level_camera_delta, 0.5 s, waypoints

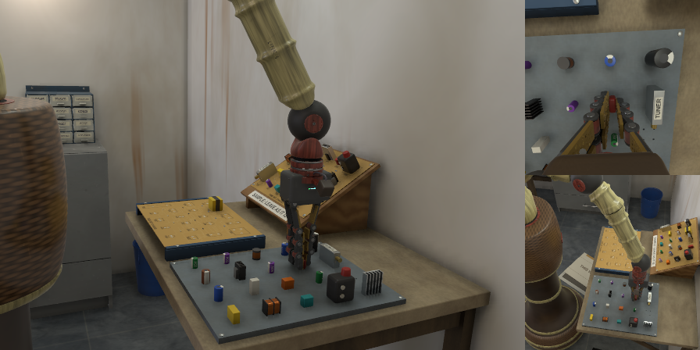R 94 387 930, 0 100 0, 91 0 41, 11. Camera 412, 1 23 97, 100 -4 0

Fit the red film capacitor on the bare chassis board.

R492466511500510500489
